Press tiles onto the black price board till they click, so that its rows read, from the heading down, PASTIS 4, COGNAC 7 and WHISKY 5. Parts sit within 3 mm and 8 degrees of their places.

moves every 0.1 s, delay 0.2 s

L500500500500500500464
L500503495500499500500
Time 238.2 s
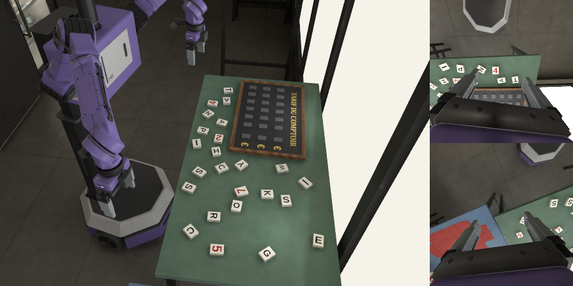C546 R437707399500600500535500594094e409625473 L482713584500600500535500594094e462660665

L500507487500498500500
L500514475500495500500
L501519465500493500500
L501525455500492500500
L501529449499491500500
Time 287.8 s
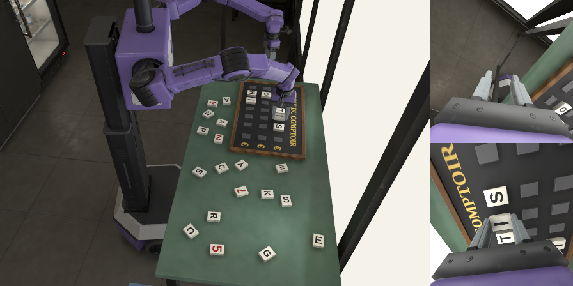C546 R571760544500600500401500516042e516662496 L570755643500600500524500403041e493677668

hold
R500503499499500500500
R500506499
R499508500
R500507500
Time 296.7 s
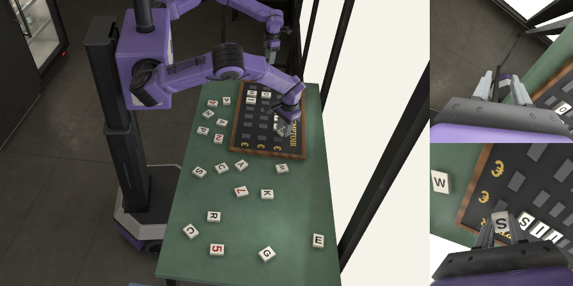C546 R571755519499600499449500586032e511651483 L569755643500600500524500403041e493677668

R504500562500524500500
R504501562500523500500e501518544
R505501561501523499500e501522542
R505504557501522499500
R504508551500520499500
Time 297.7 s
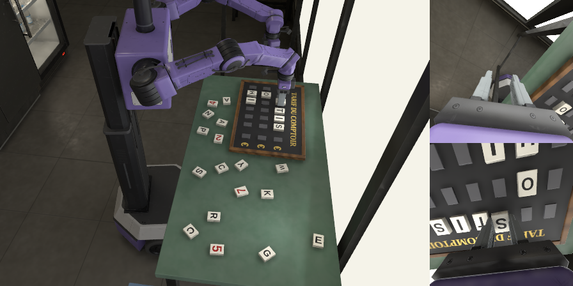C546 R575760569499600500514500599032e513671522 L569755643500600500524500403041e493677668

hold
R500500500
hold
R500502499
R499505499
R499508499
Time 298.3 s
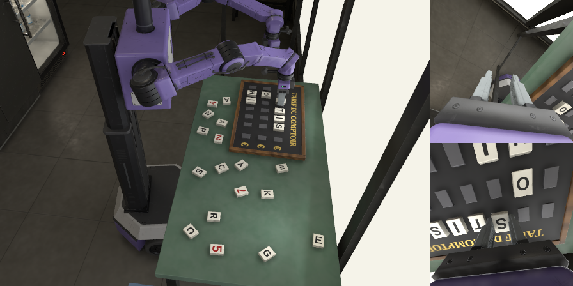C546 R575760570500600500516500599032e513673523 L569755643500600500524500403041e493677668

R499508500e503508497
R500508500
R500509500
R500510500
R500515500
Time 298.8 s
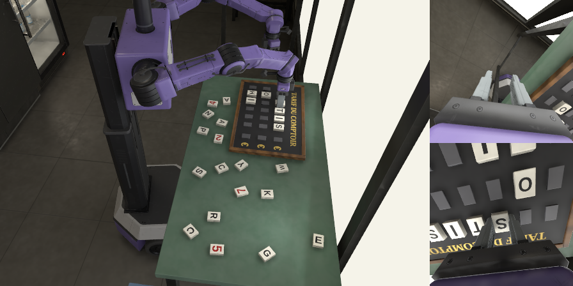C546 R575763570500600500515500599032e514675522 L569755643500600500524500403041e492677668

R500517500
hold
R500517500
hold
hold
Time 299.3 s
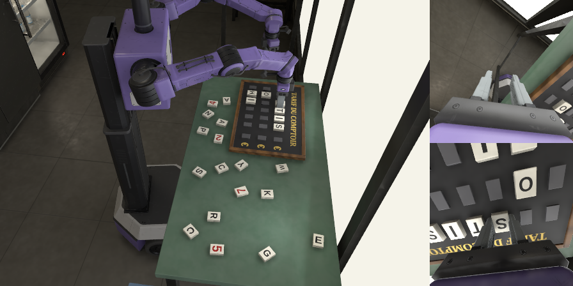C546 R575764570501600500516500599032e514677522 L569754643501600500524500403041e493677668

R500508500
R500501500
R500498500
hold
hold
hold
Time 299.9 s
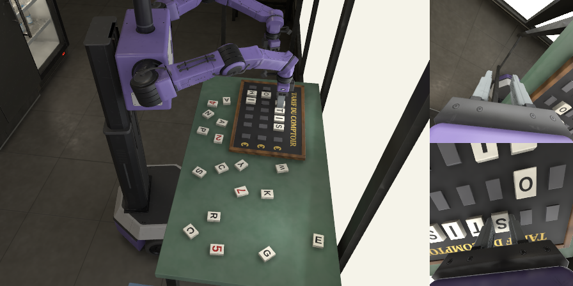C546 R575764570500600500516500599032e514675522 L570755643500600500524500403041e493677668

hold
R500497500500500501510
R500497500500500501509
hold
R499501500500500500500
R500500500
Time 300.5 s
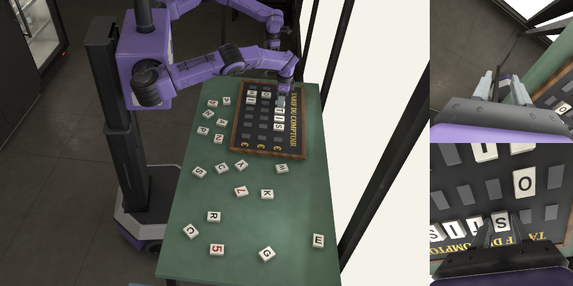C546 R575763570500600500516500599041e514675522 L569755643500600500524500403041e492677668

R500492499
R498485499
R492483498500502500500
R482487497500504500500
R470490495500506500500
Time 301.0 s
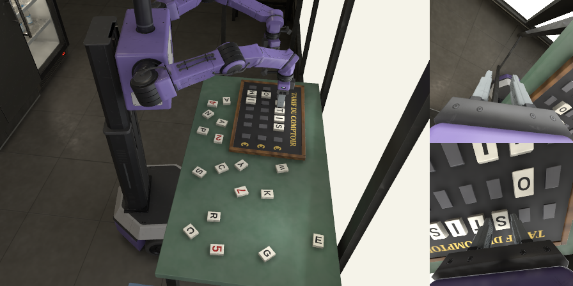C546 R575760570500600500516500599041e514673522 L570755643500600500524500403041e492677668

R463492493500508500500e492460488
R471494494500506501500e498476483
Re506497479
R497500499e511511478
Re512517478
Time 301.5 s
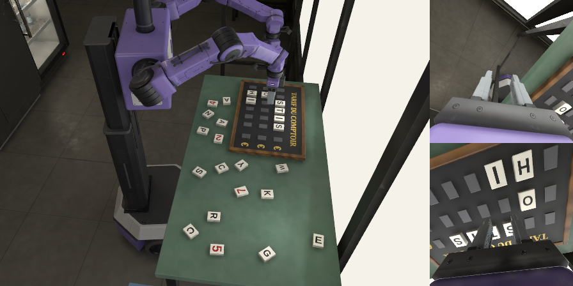C546 R562755568501600500525500597041e511657517 L569755643500600500524500403041e493677668

R493500498500502500517e509510479
R472500495500506500500e500490480
R452499492500510500500e492472484
R442499489500512500500e487464489
R440499488500513500500e484464494
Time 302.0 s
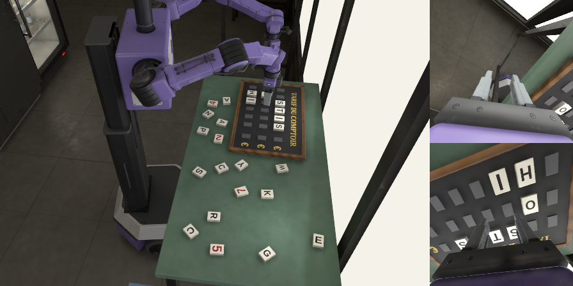C546 R558756567500600500528500596058e515660507 L570755643500600500524500403041e493677668

R440500488500512501500e481466499
R440500489500512501500e479468503
R440500488499513501500e478470507
R440501488499513501500e476472510
R440502488499513501500e474474514
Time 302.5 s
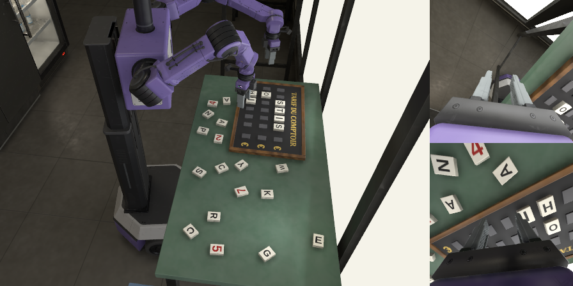C546 R531755562500600501546499589058e507643504 L569755643500600500524500403041e493677668

R443504489500512501500e473477517
R450508490500511500500e475482521
R459512492500509500500
R470512494500507501500
R481510496500505501500
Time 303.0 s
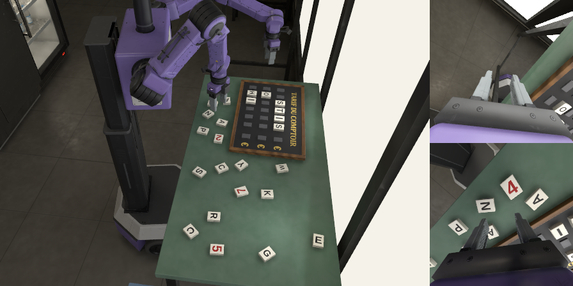C546 R504756557500600500563500578058e494631512 L569755643500600500524500403041e493677668

R491506498
R497502499
hold
hold
hold
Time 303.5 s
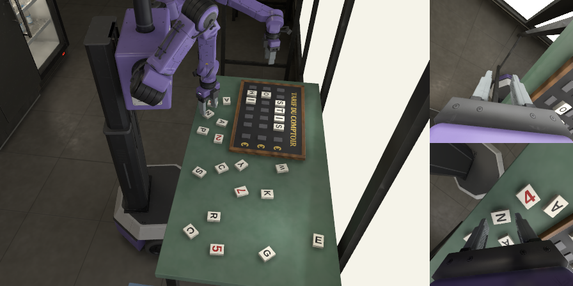C546 R495760555500600500568500573058e490630518 L569755643500600500524500403041e493677668

hold
Re506503495
Re511505491
R500504500e511507494
R500512500e507509506
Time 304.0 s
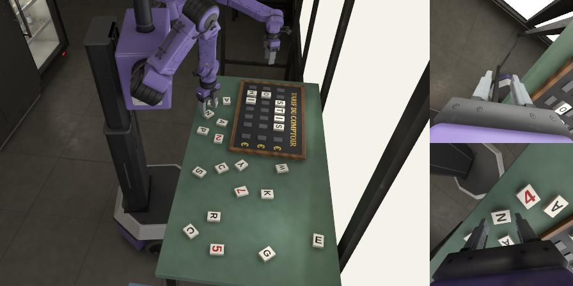C546 R495760555500600500568500573058e490630518 L569755643500600500524500403041e493677668

R500517499e505511513
R500517500e504510513
R500512500e504508508
R499506500500499500500
hold
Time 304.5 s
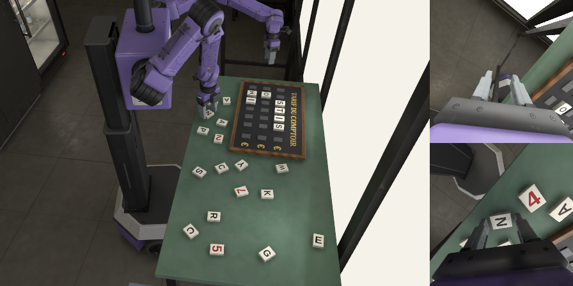C546 R495766555500600500568500573058e494634519 L569755643500600500524500403041e493677668

hold
hold
R500500500500500500460
R500500500500500500460
R500500499500500500460
R500500500500500500490
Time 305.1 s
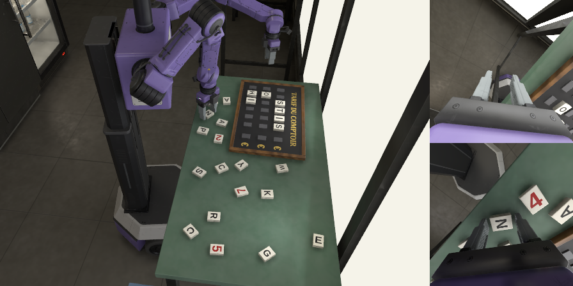C546 R495767555500600500568500574049e495636520 L569755643500600500524500403041e493677668

R500499500500500500490
R500492500500500500490
R501485500
R505482500500494500500
R510484500500487500500
R519484501500478500500e517505467
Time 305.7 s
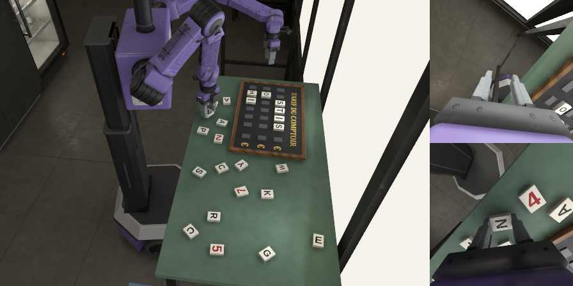C546 R495764555500600500568500574043e495634518 L570755643500600500524500403041e493677668

R527483502500470500500e522511461
R536485502500462500500e525519459
R542490503500458500500e525525464
R546495503500456500500e525530469
R547498503500455499500e522532475
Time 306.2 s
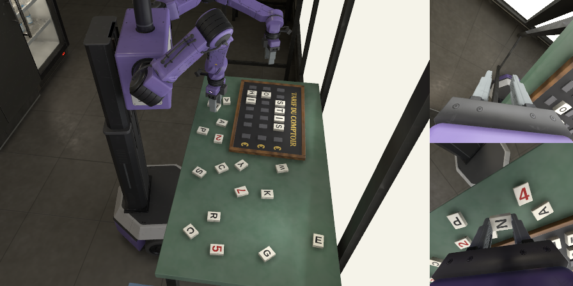C546 R505756556500600500535500594042e502637502 L569755643500600500524500403041e493677668

R548500503500455499500e520534480
R548500503500454499500e517533484
R547500503500455500500e514531488
R547500503500455499500e512531492
R547502504501455499500e511532496
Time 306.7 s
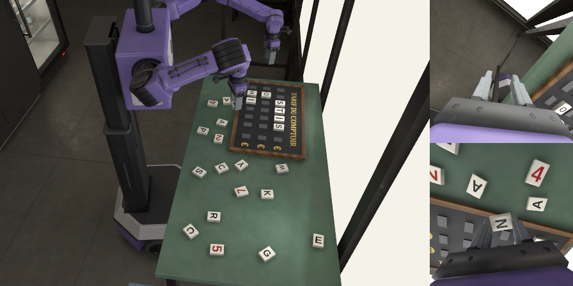C546 R527755557500600500463500593042e513652490 L569755643500600500524500403041e492677668

R546504504500455499500e510532500
R541507503500458500500
R535510503500463499500
R526511503501471499500
R518510503501480499500
